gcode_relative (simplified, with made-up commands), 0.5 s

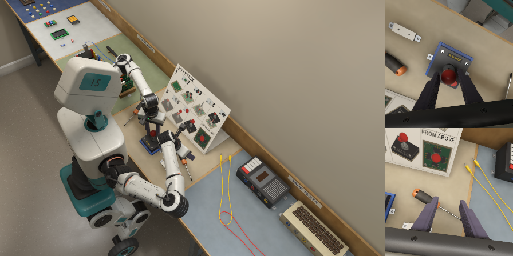R 403 -236 132, 47 1 -88, 18 -98 8, 50. L 331 -12 93, 0 0 -100, -65 76 0, 42. Base. Camera -99 -915 1483, 36 48 -80, 83 -55 5

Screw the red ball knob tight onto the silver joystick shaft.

T2 G91 G1 X0.3 Y0.2 Z0.0 A0.4 B-0.2 C58.3 S42.0
